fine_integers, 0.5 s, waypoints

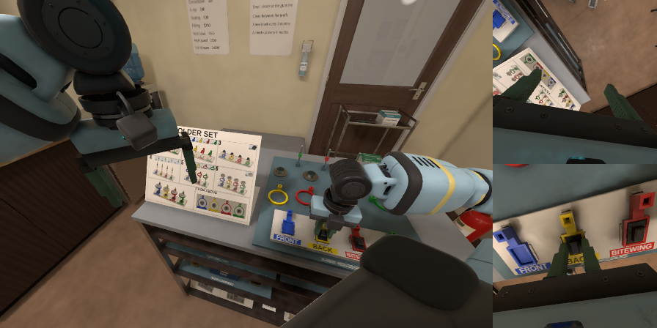R 320 -367 908, 0 0 -100, -67 -74 1, 24. L 432 5 1161, 0 0 -100, 0 100 0, 110. Base. Camera 178 -40 1358, 72 -37 -59, -45 -89 0
31961,-36732,90834,29240,-11352,-42,2407,43190,458,116071,-12,31399,-25,11000,0,0,0

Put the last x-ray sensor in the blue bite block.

32201,-40010,94009,27850,-14433,-49,2407,43181,458,116084,-11,31397,-26,11000,-5,-3,-1
